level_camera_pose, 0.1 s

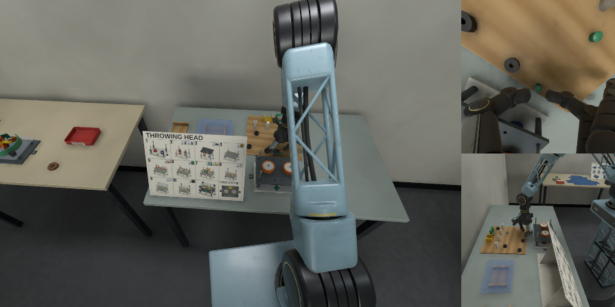R 256 856 690, 0 100 -1, 90 1 44, 25, tips 0 -25 158, 30 125 157, 0 23 160, -30 123 158. Base. Camera 1714, 0 79 62, 100 0 0
R564714423500600499590501544025t500500500i500500500m500500500r500500500 B500500500

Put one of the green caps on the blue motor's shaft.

R564714422500600500590501544025t500499500i500501499r500501499
